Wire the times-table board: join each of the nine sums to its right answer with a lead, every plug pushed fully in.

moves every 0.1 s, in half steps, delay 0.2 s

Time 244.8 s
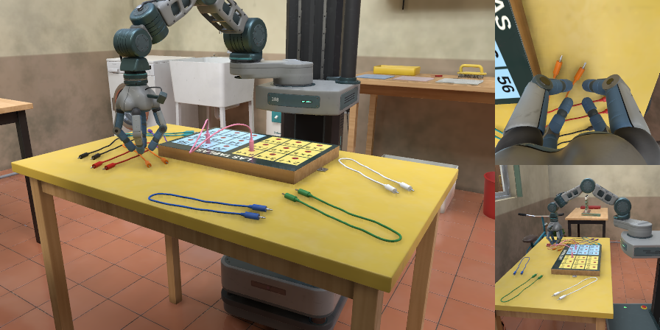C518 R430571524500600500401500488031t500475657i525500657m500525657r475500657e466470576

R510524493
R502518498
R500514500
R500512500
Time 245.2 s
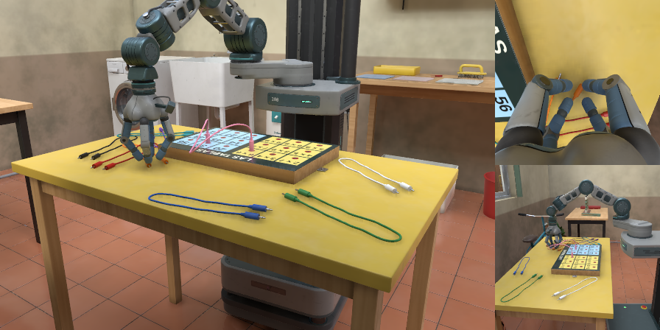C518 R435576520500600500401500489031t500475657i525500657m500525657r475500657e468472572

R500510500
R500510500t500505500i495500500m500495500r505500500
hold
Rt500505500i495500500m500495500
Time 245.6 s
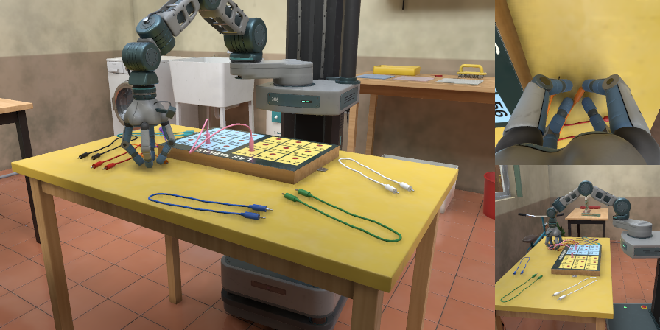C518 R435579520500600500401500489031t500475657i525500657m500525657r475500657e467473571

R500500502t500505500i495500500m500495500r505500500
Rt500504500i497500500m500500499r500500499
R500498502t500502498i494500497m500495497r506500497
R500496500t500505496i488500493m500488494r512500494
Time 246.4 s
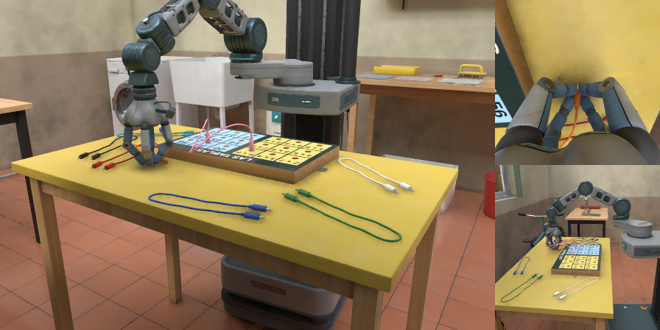C518 R435578520500600500401500489012t500486654i513500654m500518656r481500656e467473571

R500480500t500502499
R500480500m499484491
R500486500i496500498m499485491
Rm499485491
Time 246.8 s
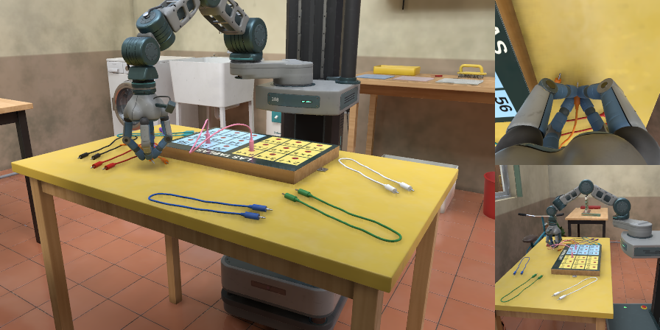C518 R435575520500600500401500489009t500488653i511500653m500517656r481500656e468471572

Rm498485492r516501491
Ri497501499m498485492r516501491
Ri497501499m498485492r517501491
R500492500i497501499m498485492r517501491
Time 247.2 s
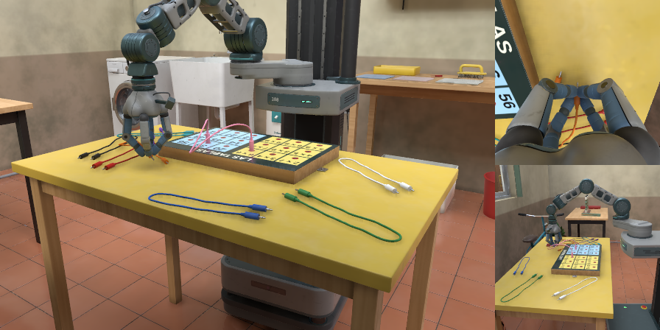C518 R435573520500600500401500489009t500488653i511500653m500517656r482500656e468470572

R500482500i497501499m497485492r517501491
R502456504500496500500i497501499m497485491r517501491
R507430510500490502500t499502499i497501499m497484491r517501491
R518412527497474508500i497501499m497484492r517501491e532442554
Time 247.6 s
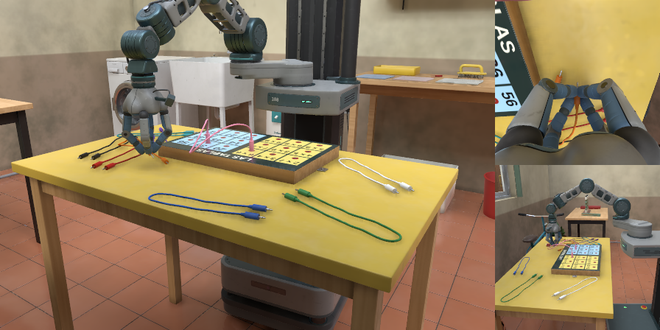C518 R435570520500600500401500489010t500488653i511500653m500517656r482500656e468469573

R531408544493458515500i498501499m497484492r517501491e548428581
R542408561493442520500t499502499i498502499m496484491r517501490e561422600
R547416571496434524500t499502500i498502499m496484491r517502491
R549440575498430526500t499502499i498502499m496484490r517502490
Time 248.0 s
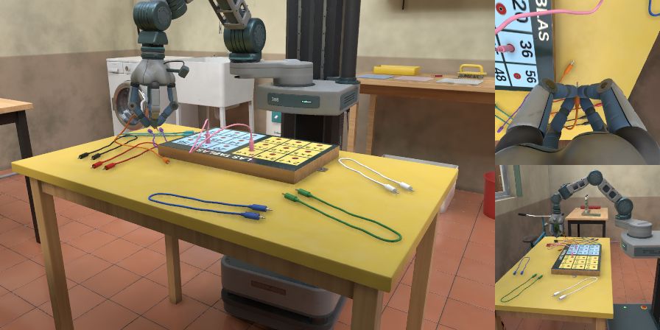C518 R440552527493600495406492466010t500488653i511500653m500517656r482500656e475458584

R547468575500430528500t499502499i498502499m496484490r517502490
R545492573502430530500t499501499i499502499m496484490r518502490
R543508573504432532500t499501500i499502500m496484491r518502491
R539528568508440532500t499501500i499502500m496484491r518502491
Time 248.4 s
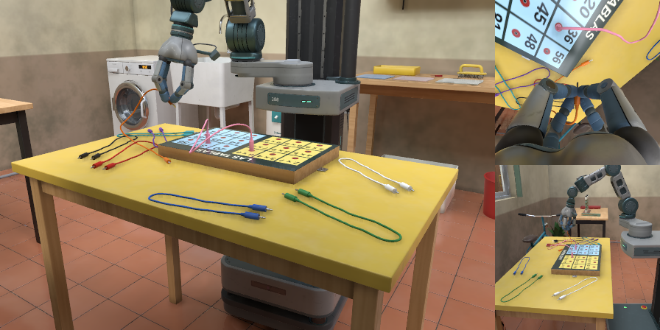C518 R449541542477596485438474426009t500488653i511500653m500517656r482500656e488444607

R534546558508448528500t499501499i499502500m496484491r518502490
R523564539507466520500t499502499i499502500m496484491r518502490
R511574521505482510500t499501499i500502500m496484491r518502490
R504574506t499501500i500502500m495484491r518502490
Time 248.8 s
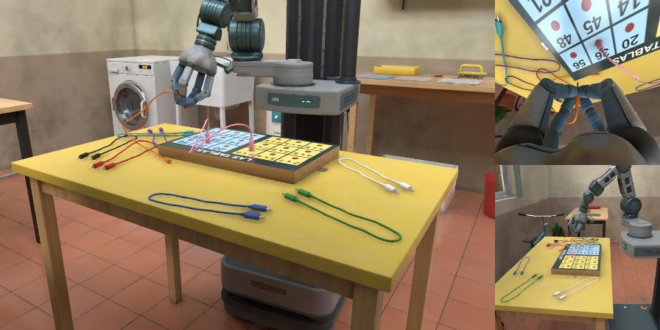C518 R456548555465591476481468407010t500488654i511500653m500517656r482500656e496440620

R502566502t499501500i500502501m495484491r518502490
R500542502500500500500t499501500i500502501m495483491r518502490
R500522502t499501499i500502500m495483490r518502489
R500508500t499501499i500502500m495483490r518502489
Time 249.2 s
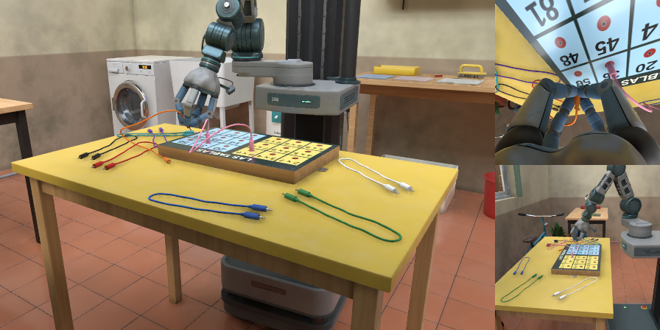C518 R457563557464590476486470406010t500488654i511500654m500517656r482500656e494443610

R500504500t499501499i501502500m495483490r518502489
Rt499501500i501502501m495483491r518502490
Rt499501500i501502501m495483491r518502490
Rt499501500i501502501m495483490r518502490
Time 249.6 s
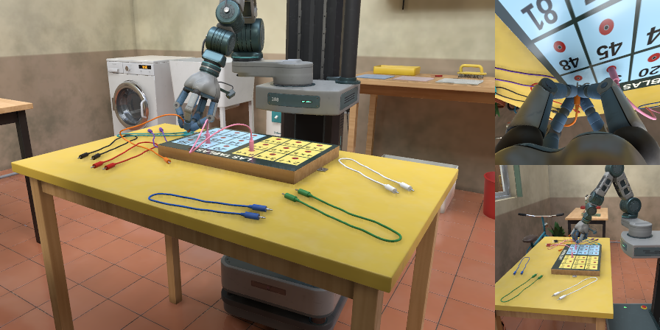C518 R457565557464590476486470406010t500488654i511500654m500517656r482500656e494445608

Rt499501499i501502500m495483490r518502489
Rt499501499i500502500m495483490r518502489
Rt499501499i500503500m495483490r518502489
Rt499501500i501503501m495483490r518502490
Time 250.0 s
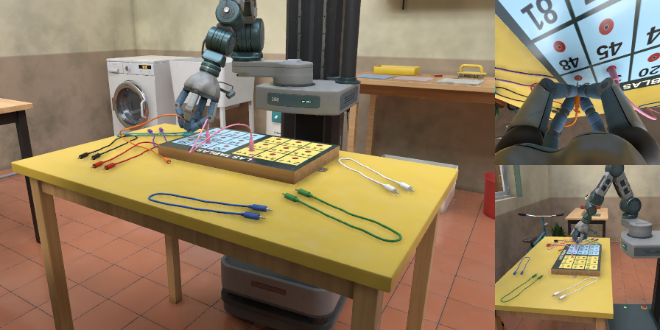C518 R457565557464590476486469406010t500488654i512500654m500517656r482500656e494445608

Rt499501500i501503501m495483490r518502490
R500502500t499501500i501503501m495483490r518502490
R502506500t499501500i500503500m495483490r518502490
R504510500t499501500i500503500m495483490r519503490
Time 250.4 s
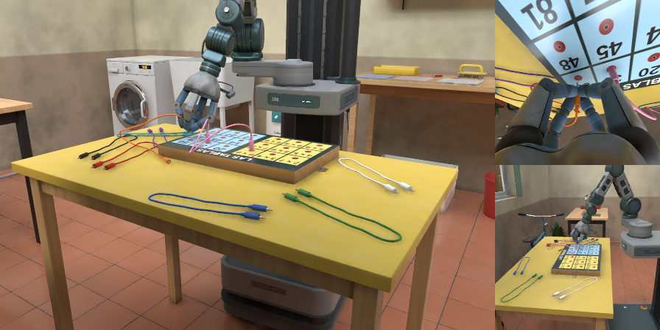C518 R457565557464590476486469406010t500488654i513500654m500517656r482500656e494445608

R502510500t499501500i500503500m495483490r519503490e502508500
R498510498t499501500i500503500m495483490r519503490
R496510496498500500500t499501499i500503500m495483490r519503489
R494510494t499501499i500503500m495483490r519503489
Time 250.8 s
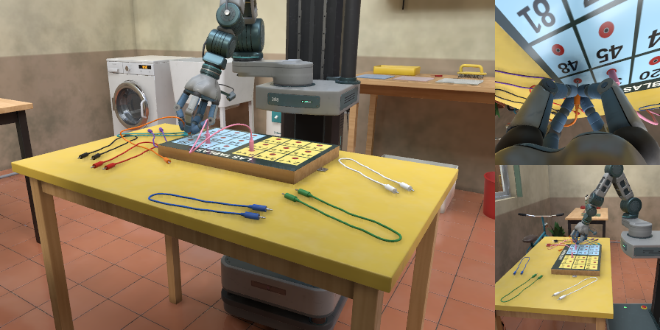C518 R457567557464590476486469406010t500488654i513500654m500517656r482500656e494447606

R494508496t499500499i500503500m495483490r519503489
R496506498t499500500i500503500m495483490r519503489
R500504498t499500500i500503500m495483490r519503489
R502504500502500498500t499501500i500503500m495483490r519503489
